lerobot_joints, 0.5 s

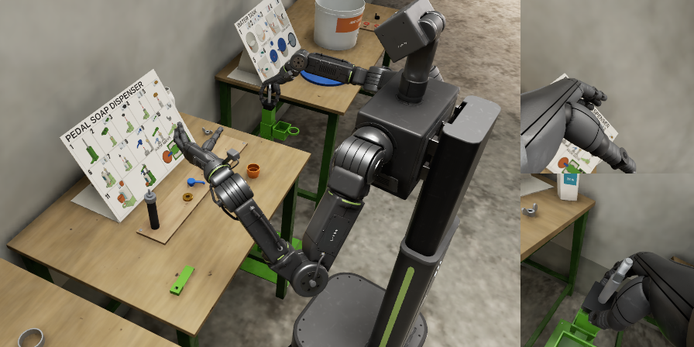R joints 49 39 -43 71 68 -59 13, 637 -244 895, -11 33 -94, 99 14 -6, 34, tips 13 14 104, 19 61 105, 6 61 105, -9 36 47, -18 35 43. L joints -2 31 48 130 85 -54 70, 429 367 1221, 55 -82 16, -83 -56 -6, 81, tips 13 10 103, 18 -89 104, 3 -89 105, -11 -90 102, -24 -88 86. Torso joints 738. Base. Camera -233 1066 1934, 42 -61 -67, -81 -58 3
{"right_j1.pos": 49.2, "right_j2.pos": 39.4, "right_j3.pos": -42.6, "right_j4.pos": 71.1, "right_j5.pos": 67.9, "right_j6.pos": -59.2, "right_j7.pos": 13.2, "right_grip.pos": 43, "right_thumb_x.pos": 12.6, "right_thumb_y.pos": 13.7, "right_thumb_z.pos": 104.5, "right_index_x.pos": 19.5, "right_index_y.pos": 60.9, "right_index_z.pos": 105.4, "right_middle_x.pos": 6.0, "right_middle_y.pos": 60.7, "right_middle_z.pos": 105.1, "right_ring_x.pos": -8.9, "right_ring_y.pos": 35.9, "right_ring_z.pos": 47.1, "right_little_x.pos": -18.5, "right_little_y.pos": 35.2, "right_little_z.pos": 42.7, "left_j1.pos": -1.6, "left_j2.pos": 31.3, "left_j3.pos": 47.7, "left_j4.pos": 130.0, "left_j5.pos": 85.2, "left_j6.pos": -53.7, "left_j7.pos": 69.7, "left_grip.pos": 100, "left_thumb_x.pos": 12.6, "left_thumb_y.pos": 10.3, "left_thumb_z.pos": 103.3, "left_index_x.pos": 17.8, "left_index_y.pos": -89.0, "left_index_z.pos": 104.3, "left_middle_x.pos": 3.3, "left_middle_y.pos": -89.5, "left_middle_z.pos": 105.3, "left_ring_x.pos": -10.6, "left_ring_y.pos": -90.1, "left_ring_z.pos": 102.1, "left_little_x.pos": -23.7, "left_little_y.pos": -87.9, "left_little_z.pos": 85.7, "t1.pos": 738.5, "forward.pos": 0.0, "left.pos": 0.0, "turn_left.pos": 0.0}

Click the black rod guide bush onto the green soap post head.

{"right_j1.pos": 49.8, "right_j2.pos": 38.1, "right_j3.pos": -41.9, "right_j4.pos": 67.3, "right_j5.pos": 72.8, "right_j6.pos": -59.7, "right_j7.pos": 2.5, "right_grip.pos": 25, "right_thumb_x.pos": 14.0, "right_thumb_y.pos": 37.6, "right_thumb_z.pos": 98.5, "right_index_x.pos": 18.6, "right_index_y.pos": 49.8, "right_index_z.pos": 102.8, "right_middle_x.pos": 5.3, "right_middle_y.pos": 47.6, "right_middle_z.pos": 100.3, "right_ring_x.pos": -8.6, "right_ring_y.pos": 35.7, "right_ring_z.pos": 47.0, "right_little_x.pos": -18.2, "right_little_y.pos": 35.2, "right_little_z.pos": 42.7, "left_j1.pos": -1.6, "left_j2.pos": 31.3, "left_j3.pos": 47.7, "left_j4.pos": 130.0, "left_j5.pos": 85.2, "left_j6.pos": -53.7, "left_j7.pos": 69.7, "left_grip.pos": 100, "left_thumb_x.pos": 12.6, "left_thumb_y.pos": 10.3, "left_thumb_z.pos": 103.3, "left_index_x.pos": 17.8, "left_index_y.pos": -89.0, "left_index_z.pos": 104.3, "left_middle_x.pos": 3.3, "left_middle_y.pos": -89.5, "left_middle_z.pos": 105.3, "left_ring_x.pos": -10.6, "left_ring_y.pos": -90.1, "left_ring_z.pos": 102.1, "left_little_x.pos": -23.7, "left_little_y.pos": -87.9, "left_little_z.pos": 85.7, "t1.pos": 738.4, "forward.pos": 0.0, "left.pos": 0.0, "turn_left.pos": 0.0}
